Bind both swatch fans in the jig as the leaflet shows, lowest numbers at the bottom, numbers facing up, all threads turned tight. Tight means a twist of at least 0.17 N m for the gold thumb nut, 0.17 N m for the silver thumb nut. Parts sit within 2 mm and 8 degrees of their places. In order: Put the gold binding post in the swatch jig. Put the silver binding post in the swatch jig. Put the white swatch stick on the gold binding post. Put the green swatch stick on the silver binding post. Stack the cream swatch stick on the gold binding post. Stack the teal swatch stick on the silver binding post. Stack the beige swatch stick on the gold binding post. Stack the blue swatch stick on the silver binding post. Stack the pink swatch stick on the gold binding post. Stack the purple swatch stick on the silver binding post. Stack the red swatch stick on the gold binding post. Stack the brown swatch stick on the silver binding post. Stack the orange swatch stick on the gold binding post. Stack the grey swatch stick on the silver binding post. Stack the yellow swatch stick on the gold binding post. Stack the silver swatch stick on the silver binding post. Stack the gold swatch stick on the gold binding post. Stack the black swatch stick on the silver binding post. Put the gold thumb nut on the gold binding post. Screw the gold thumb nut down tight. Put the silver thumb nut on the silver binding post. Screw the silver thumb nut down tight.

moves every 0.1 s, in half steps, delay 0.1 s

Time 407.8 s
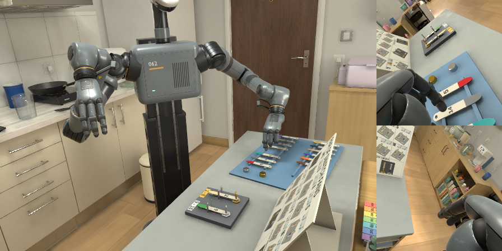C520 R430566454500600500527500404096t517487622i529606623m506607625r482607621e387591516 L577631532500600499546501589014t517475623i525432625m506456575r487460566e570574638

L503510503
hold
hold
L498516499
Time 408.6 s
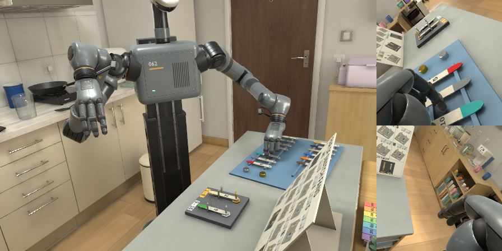C520 R430566454500600500527500404096t517487622i529606623m506607625r482607621e387591516 L579641534500600500547500588014t517475623i525432625m506456575r487460566e569576638

hold
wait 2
Lt500495500i499505500
L502500501
Li499506500
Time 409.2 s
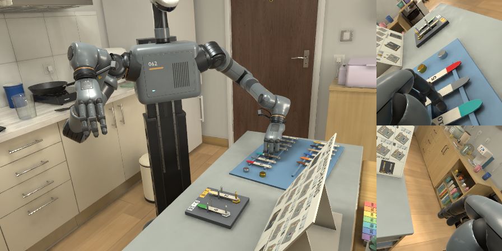C520 R430566454500600500527500404096t517487622i529606623m506607625r482607621e387591516 L579642534500600500547500588013t516474624i525433625m506456575r487460566e569577637

Lt500496500i499507500
Lt500496500i499506500
Lt500496500i499508499
Lt500498500
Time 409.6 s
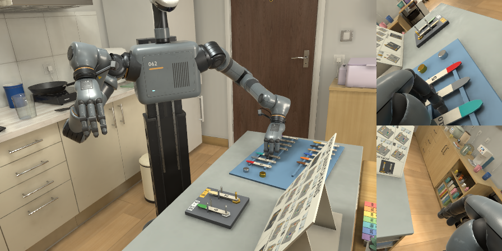C520 R429566454500600500527500404096t517487622i529606623m506607625r482607621e387591516 L579642534500600500547500588004t516468624i525438626m506456575r487460566e569577637

L500498500t501497499i499507498m500500499r500500499
L495480493t501496499m500500497r500500498
L487456482r500500497
L471444459499498502500m500500497r500500497
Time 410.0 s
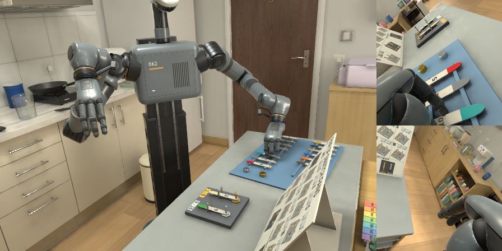C520 R430566454500600500527500404096t517487622i529606623m506607625r482607621e387591516 L579641534500600500546500589003t516469624i525441626m506456573r487460566e569576637

L453446437500496503500m500500497
L443460424502496501500
L443474418500496500500r500499498
L440486416499494502500
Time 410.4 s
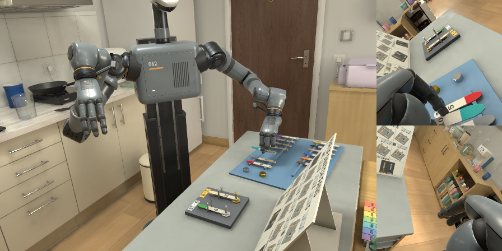C520 R430566454500600500527500404096t517487622i529606623m506607625r482607621e387591516 L570630522499600500545500590003t516469624i525441626m506456570r487460563e575579630

L440494416499494502500e510546421
L440496416499496502500e501550416
L437496416497496503500
L438498417499494502500
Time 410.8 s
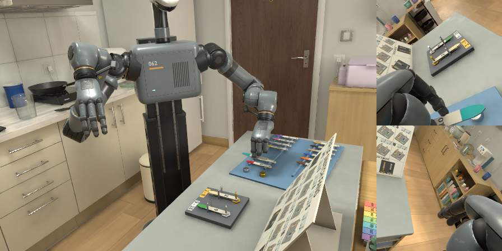C520 R430566454500600500527500404096t517487622i529606623m506607625r482607621e386591516 L559628505499600500541500591003t516469624i525441626m506456569r487459561e578588612

L440498416497494500500
L438496414497496500500
L438496417499496502500
L440496416499494502500
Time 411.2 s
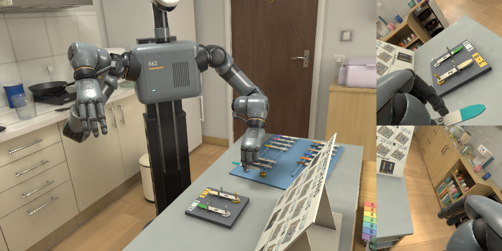C520 R430566454500600500527500404096t517487622i529606623m506607625r482607621e386591516 L544628485498600500538501593003t516469624i525441626m506456569r487459561e575596592

L440498416
L438498414497496500500
L438496417497494503500
L438496417497494503500
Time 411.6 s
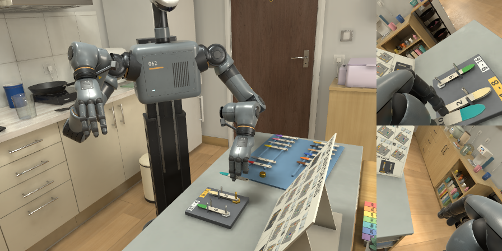C520 R430566454500600500527500404096t517487622i529606623m506607625r482607621e386591516 L532627469497600500535501594003t516469624i525441626m506456569r487459561e569599571

L441500420
L447508432497496500500
L453514447
L467524468499498502500
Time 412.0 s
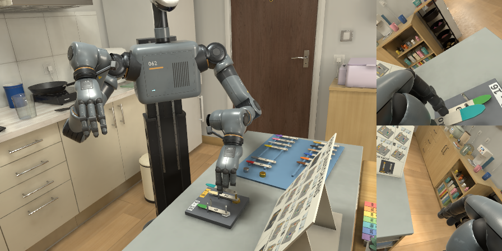C520 R430566454500600500527500404096t517487622i529606623m506607625r482607621e386591516 L518627449496600499531502595003t516469624i525441626m506456569r487459561e559598554

L477526484
L488518496
L497506500
hold
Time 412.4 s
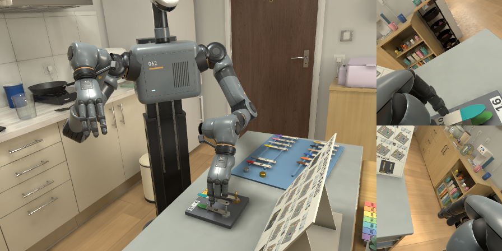C520 R430566454500600500527500404096t517487622i529606623m506607625r482607621e386591517 L512632445496600499530502595003t516469624i525441626m506456569r487459561e554598550

hold
L497504497501498498500
L493510497
L493510497501498498500
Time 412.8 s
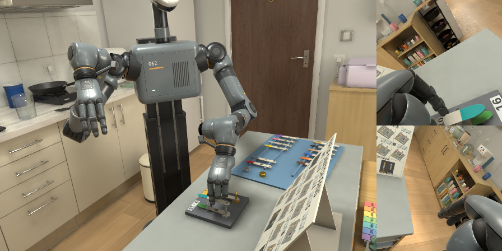C520 R430566454500600500527500404096t517487622i529606623m506607625r482607621e386591516 L512632445496600499530502595003t516469624i525441626m506456569r487459561e554598550

L498506499
L500506500
L502508501
hold
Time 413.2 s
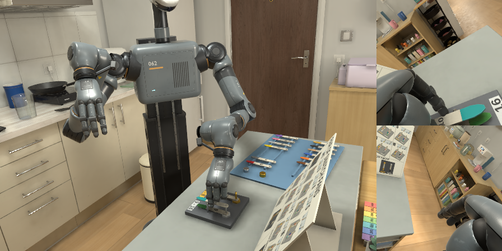C520 R430566454500600500527500404096t517487622i529606623m506607625r482607621e386591516 L511634444497600499529502596003t516469624i525441626m506456569r487459561e553598550

L500502500
hold
hold
L500510500
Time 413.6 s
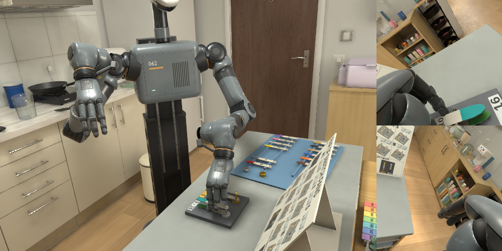C520 R430566454500600500527500404096t517487622i529606623m506607625r482607621e386591516 L511635444497600499529501596003t516469624i525441626m506456569r487459561e553599550

L500522500
L500526500
L502522501
L502512501
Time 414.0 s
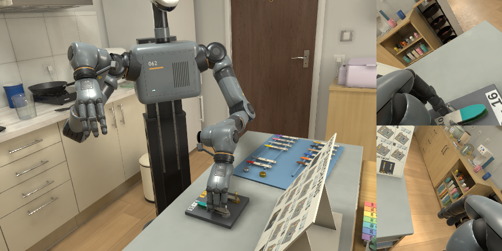C520 R430566454500600500527500404096t517487622i529606623m506607625r482607621e386591516 L511639444497600499529501596003t516469624i525441626m506456569r487459561e552599550

L500504500
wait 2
Lt501498499i500502499
Lt501500500i500500501
Lt500501500i500499500
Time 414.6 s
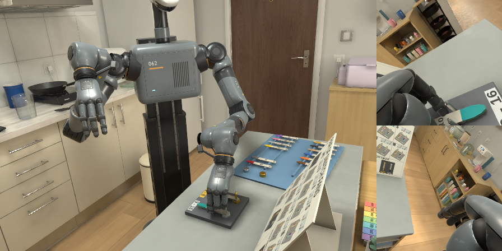C520 R430566454500600500527500404096t517487622i529606623m506607625r482607621e386591516 L511640444497600499529502596004t516469624i525441625m506456569r487459561e552599550

Lt500502500i500499500
Lt500502500i500498499
Lt500503500i500497500
Lt500506500i501492500m500500502r500500502
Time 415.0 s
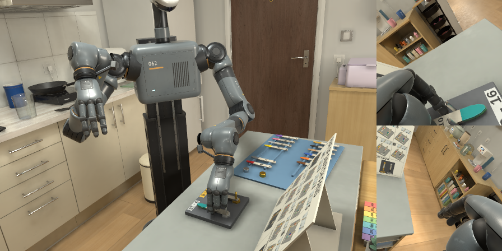C520 R430566454500600500527500404096t517487622i529606623m506607625r482607621e386591516 L511640444497600499529502596006t516471624i525440626m506456569r487459561e552599550

Lt501504500i501493500m500500504r500501504
Lt501502500m500500504r500501504
Lm500500503r500500503
Li500500499m500500502r500500502
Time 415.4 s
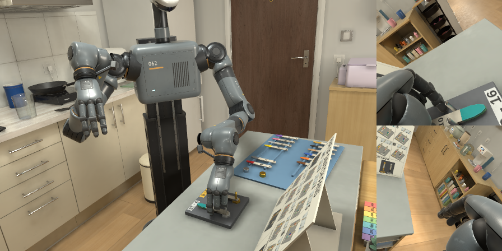C520 R430566454500600500527500404096t517487622i529606623m506607625r482607621e386591516 L511640444497600499529502596014t517475624i525432625m506456573r487460564e552599550

hold
hold
hold
L500480503
L503444505
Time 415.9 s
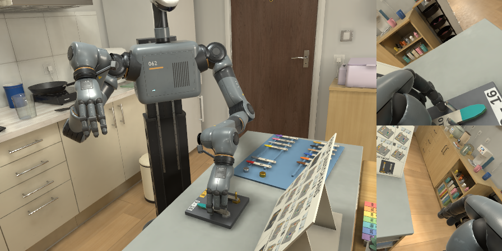C520 R430566454500600500527500404096t517487622i529606623m506607625r482607621e386591516 L511640444497600499529501596014t517475624i525432624m506456574r487460566e552599550

L519432521500502500500
L545454549
L568480572501504498500
L576494581
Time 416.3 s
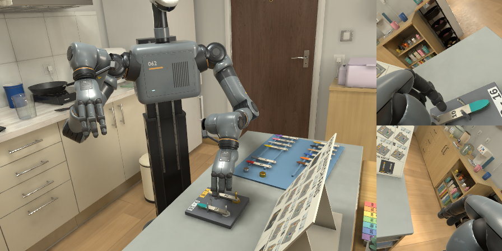C520 R429566454500600500527500404096t517487622i529606623m506607625r482607621e386591517 L517629451497600499530502595014t517475624i525432624m506456575r487460566e557599554

L577498583500504500500
L575500583500504500500
L571502580501504498500
L574502580503504500500
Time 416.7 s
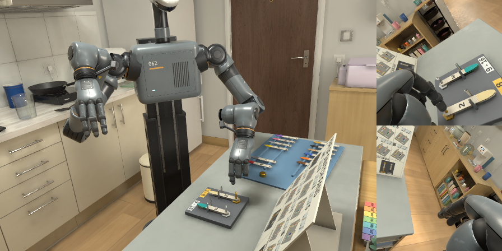C520 R430566454500600500527500404096t517487622i529606623m506607625r482607621e387591516 L534628469498600498533502594014t517475624i525432624m506456575r487460566e568600573

L576502581503504500500
L577502580501504498500
L580502577501504498500
L583500572503504500500e522464582
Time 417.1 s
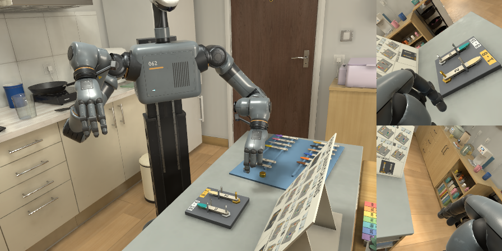C520 R430566454500600500527500404096t517487622i529606623m506607625r482607621e387591517 L550628486498600499536502593014t517475624i525432624m506456575r487460566e576595592

L588500566502504501500e516464572
L595502558500504500500
L597502552501504498500
L598500548501504498500
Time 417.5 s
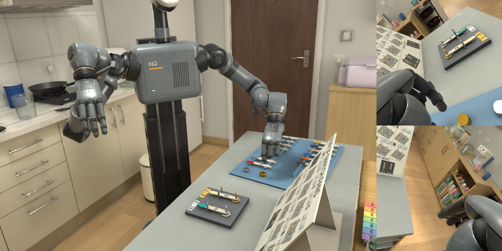C520 R430566454500600500527500404096t517487622i529606623m506607625r482607621e387591516 L569628500498600499538502592014t517475624i525432624m506456575r487460566e580587609

L598500548501504498500
L599500549
L599500549503504500500
L599500549
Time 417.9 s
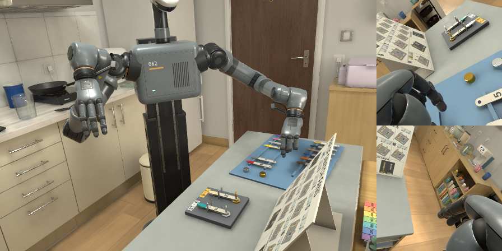C520 R430566454500600500527500404096t517487622i529606623m506607625r482607621e387591516 L590628510499600499541501591014t517475624i525432624m506456575r487460566e583579617

L599500546501504498500
L599502549
L599500549501504498500
L599500549
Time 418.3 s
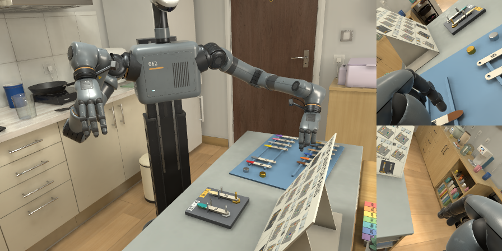C520 R430566454500600500527500404096t517487622i529606623m506607625r482607621e387591516 L612629521499600500543501590014t517475624i525432624m506456575r487460566e584576619

L596504546500504500500
L590512544500504500500
L575524534
L548540523501502498500
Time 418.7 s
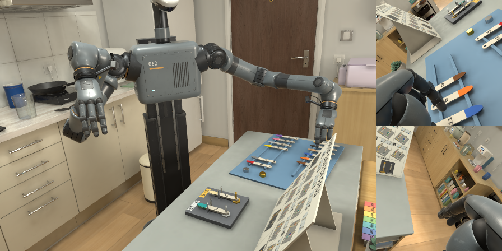C520 R430566454500600500527500404096t517487622i529606623m506607625r482607621e387591516 L630630529499600499546501589014t517475624i525432624m506456575r487460566e586574615

L522538510
L507520503
hold
L499500502501500498500
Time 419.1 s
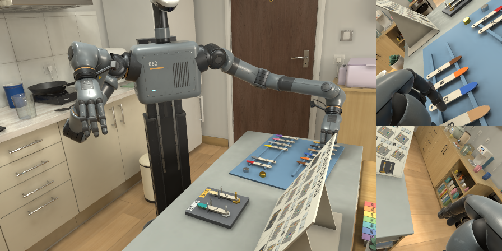C520 R430566454500600500527500404096t517487622i529606623m506607625r482607621e387591516 L637636533499600499547501588014t517475624i525432624m506456575r487460566e587576611

hold
L500508500
L499522502
L497530503
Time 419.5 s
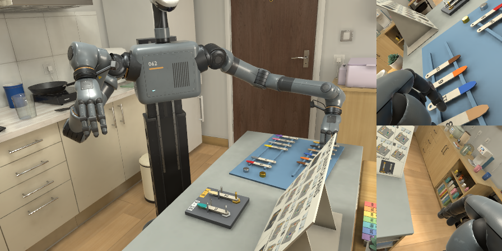C520 R430566454500600500527500404096t517487622i529606623m506607625r482607621e387591516 L637638533500600500547500588014t517475624i525432624m506456575r487460566e587576611

L497528500
L497518500
L499508502
hold
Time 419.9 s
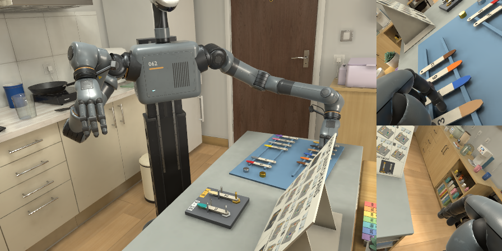C520 R430566454500600500527500404096t517487622i529606623m506607625r482607621e387591516 L636642533500600500547500588014t517475624i525432624m506456575r487460566e586578610

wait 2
Lt500494500i500503501
L500500503
Li499504500
L501500498t500494500i499507500
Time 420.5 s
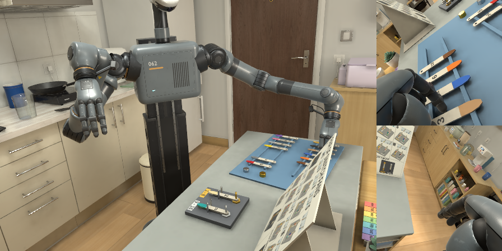C520 R429566454500600500527500404096t517487622i529606623m506607625r482607621e387591516 L636642533500600500547500588010t517472624i525434625m506456575r487460566e586578610

Lt500495500i499507500
L500500500t500495500i499507500
Lt500498499i499504498
L499498502t501496498i500507497m500500499r500500499
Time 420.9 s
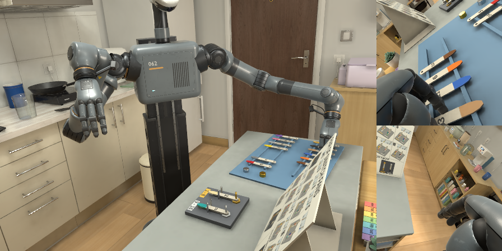C520 R430566454500600500527500404096t517487622i529606623m506607625r482607621e387591516 L636642533500600500547500588003t517467624i525438626m506456575r487460566e586578610

L491478498m500500497r500500497
L480456489500498500500t501495499i499504499
L455446477m500500497r500500497
L431446465499498502500
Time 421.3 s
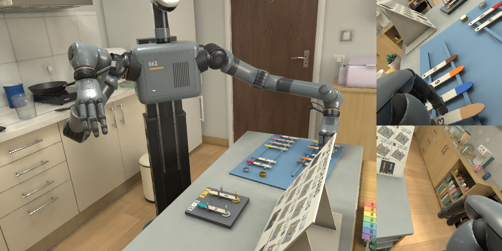C520 R430566454500600500527500404096t517487622i529606623m506607625r482607621e387591516 L635638532500600500546500589003t516468623i525440625m506456572r487460564e586577613

L416460458499496502500m500500498r500499498
L410474456
L407488453500496503500
L405496452500496503500e495504506
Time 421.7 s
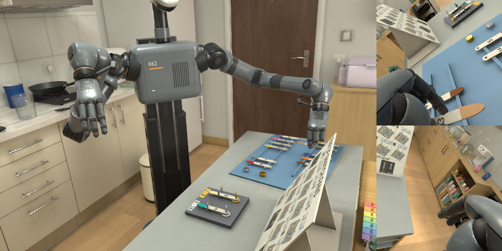C520 R430566454500600500527500404096t517487622i529606623m506607625r482607621e387591516 L618629524500600500544500590002t516467624i525439625m506456570r487459562e584576618

L405500455499496502500
L407500456499496502500
L405500452499496502500
L407500453499496502500
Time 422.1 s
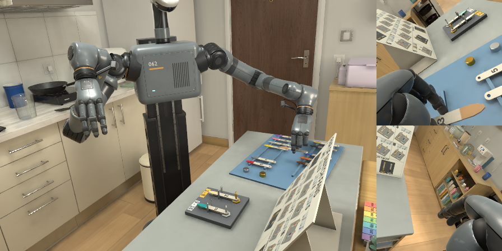C520 R430566454500600500527500404096t517487622i529606623m506607625r482607621e387591516 L597628514499600500541500591002t516467624i525439625m506456570r487459561e583578619

L407500453499496502500
L407500453499496502500
L407498453499496502500
L405498452499496502500
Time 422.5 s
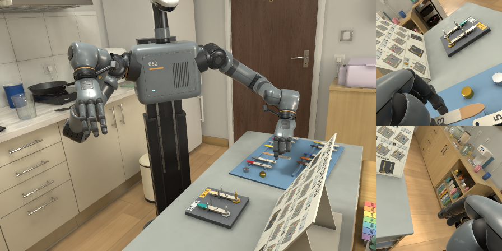C520 R430566454500600500527500404096t517487622i529606623m506607625r482607621e387591516 L577629504498600500538501592002t516467624i525439625m506456570r487459561e583582614

L409498447499496502500
L413500443499496502500e479544440
L416498438497496500500
L420496433499496502500
